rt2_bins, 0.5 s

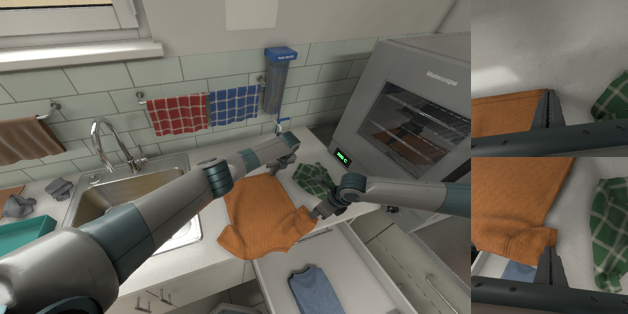R 539 -256 926, 15 15 -98, 72 -69 0, 2. L 742 -91 927, 23 9 -97, 37 -93 0, 2. Base. Head 8 45. Camera 136 8 1629, 70 10 -71, 14 -99 0

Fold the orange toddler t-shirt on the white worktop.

0 126 132 151 127 122 117 255 127 130 139 119 126 128 255 128 128 128 128 128
